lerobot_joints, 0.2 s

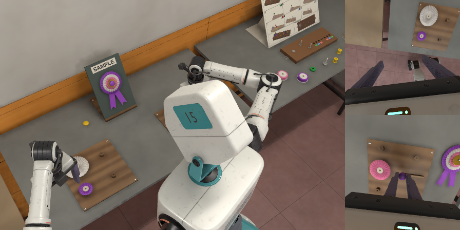R joints 60 79 -62 102 -95 90 38, 407 -450 850, 0 1 -100, -29 -96 0, 25. L joints 108 53 -85 101 -75 107 -130, 439 271 1038, 0 0 -100, 0 -100 0, 128. Torso joints 318. Base. Camera -184 558 2251, 35 -51 -79, -79 -61 4
{"right_j1.pos": 60.3, "right_j2.pos": 78.9, "right_j3.pos": -62.2, "right_j4.pos": 101.5, "right_j5.pos": -95.2, "right_j6.pos": 89.8, "right_j7.pos": 38.2, "right_grip.pos": 19, "left_j1.pos": 108.2, "left_j2.pos": 53.5, "left_j3.pos": -85.4, "left_j4.pos": 100.9, "left_j5.pos": -75.2, "left_j6.pos": 106.5, "left_j7.pos": -130.0, "left_grip.pos": 100, "t1.pos": 317.8, "forward.pos": 0.0, "left.pos": 0.0, "turn_left.pos": 0.0}

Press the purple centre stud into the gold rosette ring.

{"right_j1.pos": 59.8, "right_j2.pos": 80.5, "right_j3.pos": -61.5, "right_j4.pos": 93.5, "right_j5.pos": -94.8, "right_j6.pos": 89.1, "right_j7.pos": 28.8, "right_grip.pos": 14, "left_j1.pos": 108.2, "left_j2.pos": 53.4, "left_j3.pos": -85.4, "left_j4.pos": 100.8, "left_j5.pos": -75.2, "left_j6.pos": 106.6, "left_j7.pos": -130.0, "left_grip.pos": 100, "t1.pos": 317.8, "forward.pos": 0.0, "left.pos": 0.0, "turn_left.pos": 0.0}
